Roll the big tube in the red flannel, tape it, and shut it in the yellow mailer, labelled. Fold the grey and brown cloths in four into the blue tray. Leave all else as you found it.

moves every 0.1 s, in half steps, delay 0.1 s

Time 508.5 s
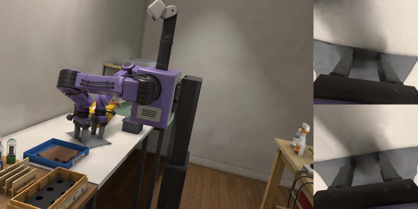C513 R433645592498600497575500434057e460549663 L415645572500600501425500566057e418553496

hold
hold
hold
R501504502500502500494 L500504500499500498494
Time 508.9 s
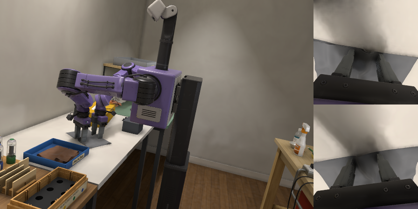C513 R433645592498600497575500434051e460549663 L415645572500600501425500566052e418553496

hold
hold
R500504500500500500500 L500504500500500500500
R500504500500500500495 L500504500500500500494
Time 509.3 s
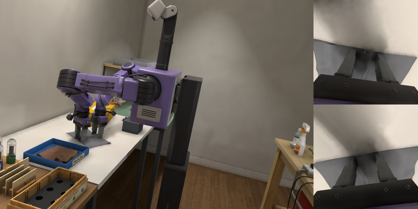C513 R433645592498600497575500434045e460549663 L415645572501600500425500566046e418553497

hold
hold
R498504501500500500494 L501504498500500500495
hold
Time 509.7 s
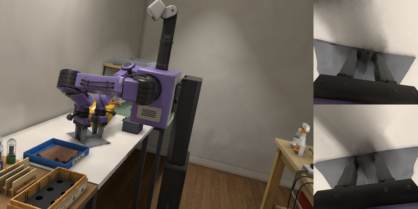C513 R434645592498600497575500434040e460549663 L415645572500600500425500566040e418553497

hold
L500504500
hold
R501504502500500500495 L500504500499500498494
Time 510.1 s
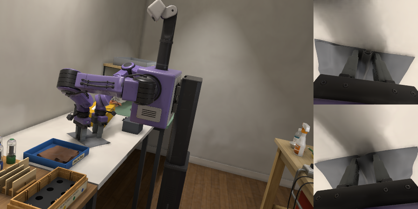C513 R433645592498600497575500434034e460549663 L415645572500600500425500566035e418553497

hold
hold
hold
R500504500500500500494 L499504498500500500495
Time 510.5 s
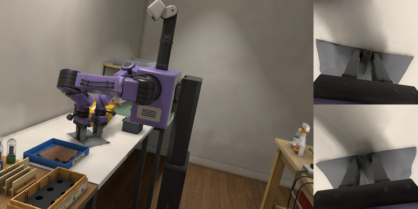C513 R433645592498600497575500434030e460549663 L415645572500600500425500566029e418553497

hold
R500504500500500500494 L499504498500500500494
hold
R498504501500500500495 L500504500500500500494
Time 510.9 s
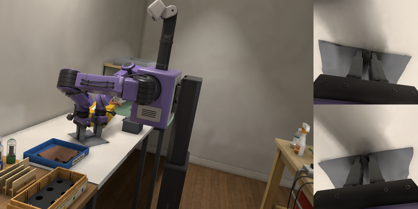C513 R433645592498600497575500434018e460549663 L415645572500600500425500566019e418553497

hold
R499504502500500500495 L500504500500500500495
hold
R501504502500500500497 L500504500499500498496
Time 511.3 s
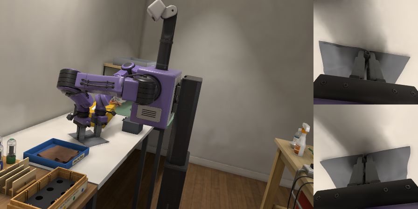C513 R433645592498600497575500434008e460549663 L415645572500600500425500566012e418553497

hold
R500504500500500500497 L502504499499500498496
L501504498500500500504
L501504498500500500504
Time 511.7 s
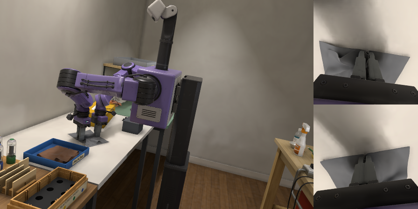C513 R433645592497600497575500434003e460549663 L415644572500600500425500566009e418553497

R500504500500500500504
hold
L499506498499500498504
hold
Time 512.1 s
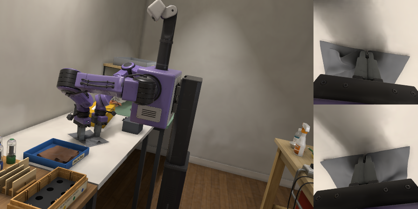C513 R433645592497600497575500434003e460549663 L415644572500600501425500566004e418553497

hold
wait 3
R501490502 L498492499500500500500
R501474502e509490510 L498476499
R501450502 L498452499
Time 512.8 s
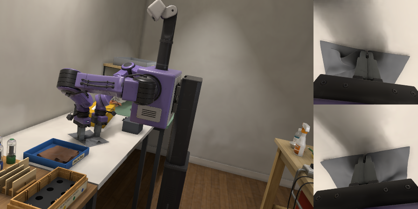C513 R433645592497600497575500434003e460549663 L415644572501600501425500566004e418553497

R502428499 L500430500502500499504
R502414499 L502414499
R502410499e515450510 L502408499501500498500
R502410499e518452511 L500408500501500498500e503452482
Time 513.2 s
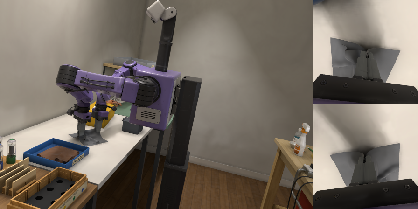C513 R433634592497600497575500434003e463542665 L415634572501600502425500566004e419546494

R500410500e518454511 L499408498e506456477
R504412493e516450506 L502412491501500498500
R505412482e509452495 L504412484
R507414473 L505414475
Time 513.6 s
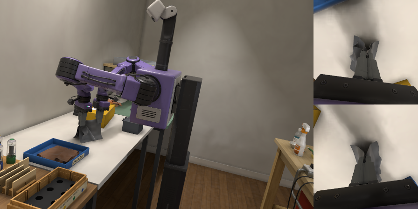C513 R433622592497600497575500434003e465537666 L415622572502600502425500566004e419540491

R504422463499502498500 L504418470499502498500
R495442449497512497500 L492438461498510499500
R483466434494520495500e466474450 L475462451495520497500
R474486420494528495500e454484436 L462482442493528496500
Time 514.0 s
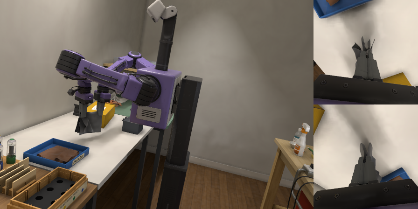C513 R434609587497600497574500433003e465529664 L416609568502600503426500567004e421534485

R466494414493530496500e450494431 L452494437493532496500
R467496410493532496500e452498429 L450496436493534496500
R468496412493534496500e456498430 L450498436493534496500
R469496411491534497500e462496428 L452496437493534496500
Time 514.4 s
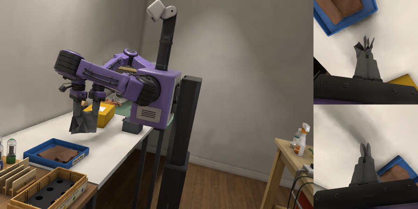C513 R429607575500600494563496423003e458527653 L409607559504600499437504577004e422534479

R468496412491534498500e464502427 L450496438493534496500
R467496410491532497500 L450496436493534496500
R465496410493532496500 L450496436491534497500
R466496412493532496500 L450496436491534497500e505514475
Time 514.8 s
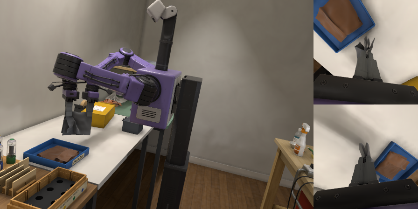C513 R424607560500600490547491412003e451527639 L401606548506600494454509588004e423536473

R466496412493534498500 L450496438491534497500
R468496412491534498500e480508427 L450496436493534496500
R468498412491534498500e483510428 L452496437493534496500
R476498411489532497500e486512433 L465498437491532497500
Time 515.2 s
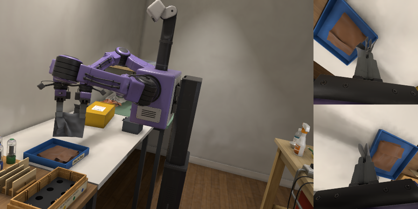C513 R419606548501599487533488406003e448527630 L394606540507599489469513594004e424538470

R486500410487532498500e490510438 L478500440487532500500
R497502411485532500500e493508442 L493500440485532500500
R502502410484532501500 L501500441484532501500
R505502411484532501500 L505500440484530501500
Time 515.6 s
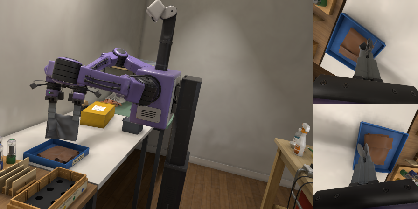C513 R416606534499598482516482403003e446529620 L390606530506598482485518597004e425539466

R507502410482532501500 L508502441484530501500
R505502411482532501500e502502445 L508502441484530501500
R505502411482532501500e504502443 L508502441483532499500
R505500411482532501500e506504442 L508500441483532499500
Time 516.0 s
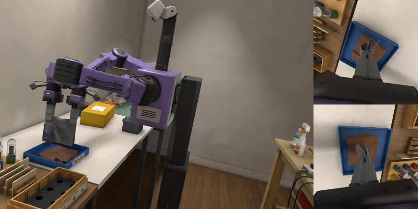C513 R417606520495596474499474403003e446529611 L390606521501596474501526596004e427539462

R505500413484530501500e508504441 L506500444483530499500
R504500424485526500500 L504500451485526500500
R505502440488522501500 L503500462488520501500
R503502462 L501500475492514500500
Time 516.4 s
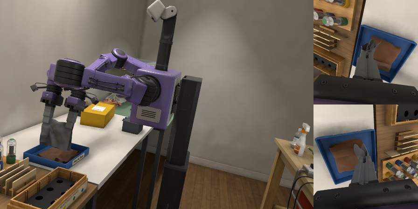C513 R418607507490594467484466407003e447529602 L392606512497594466517534592004e430539457

R503500480494508502500
hold
hold
hold
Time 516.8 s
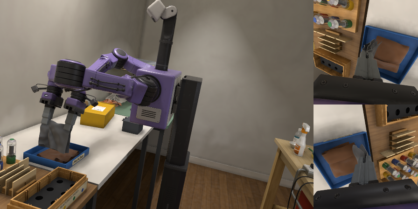C513 R418607502487593465479463410003e448529598 L392606509495593463522538590004e431539455

hold
hold
hold
hold
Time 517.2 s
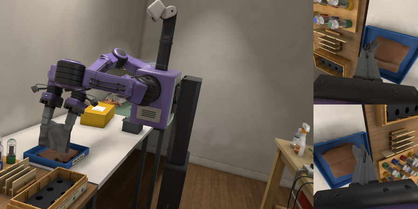C513 R418607502487593464478462410003e448529598 L392606509495593463522538590004e431539455

hold
hold
hold
hold
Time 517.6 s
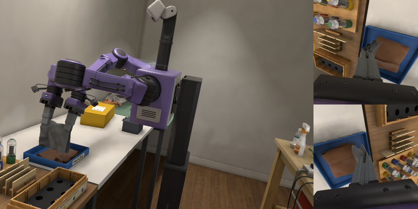C513 R418607502487593464478462410003e448529598 L392606509495593463522538590004e431539455

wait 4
R499506496496500499500 L499506496496500501500
R500514492490500501500 L497512490490500503500
R497524484482500503500 L495522483483500505500
R496532478476500505500 L493530477477500507500
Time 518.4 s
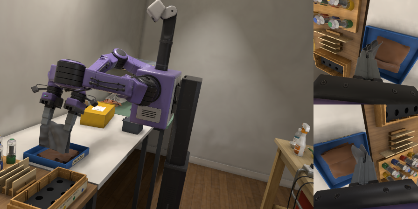C513 R418607501487592463478461410003e448530598 L392607508494592461522539589004e431539456

R495538475473500506500 L493536477473500508500e484510524
R496540478473500506500 L494538479475500507500e483514526
R498538494479498506500e491522517 L498536494479500506500e480514531
R504532513485498505500e491512526 L501532512487500504500
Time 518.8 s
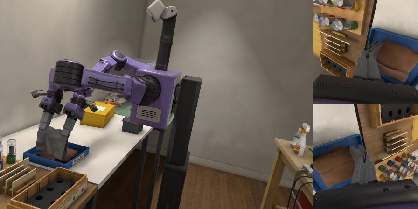C513 R417612498485586452479450416003e447533599 L391612505492586450521551584004e429541459

R509524531490498503500 L507524531490500503500
R512518542 L510516541
R512512547496500501500 L512512547496500501500
R512512547496500501500 L512510547
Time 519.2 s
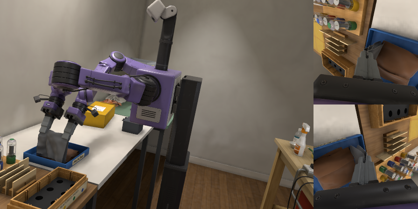C513 R418617502483582446481443420003e446532604 L392616508490582444519557580004e425542466

R511516545 L511514545498500501500
R511520543e499492532 L511520543498500501500
R511524543498500499500e500494527 L511524543496500501500
R512526540e499496525 L511526543
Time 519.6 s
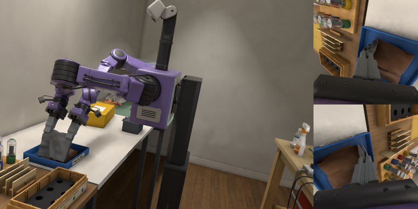C513 R420619509483582445482442420003e446530609 L393619515490582443519558579004e422542474

R511528538496500499500e500494521 L510528541
R511530536e501494516 L509530537496500501500
R510534535496500501500e499500517 L508534533
R509536531494500502500e497510518 L507536531494502502500
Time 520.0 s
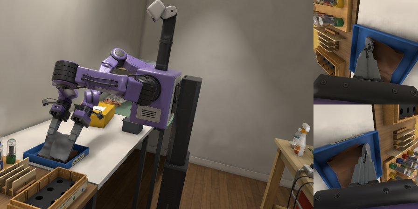C513 R421623514483581444481441421003e446529611 L395623521490581442519559579004e420544479

R507538529494500502500e492526529 L507536529
R508540527494500502500e488544537 L507538529494502502500
R507542525494500500500 L505540525494500502500
R506542521494500502500 L506542521494500502500
